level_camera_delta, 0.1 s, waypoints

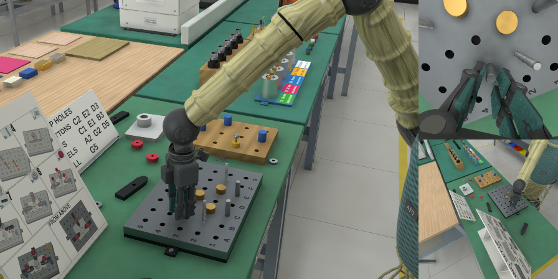R -46 744 993, 1 100 0, 46 0 -89, 21. Base. Camera 815, 1 48 88, 100 -3 0

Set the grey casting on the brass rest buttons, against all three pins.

R499490500500500500500 B500500500
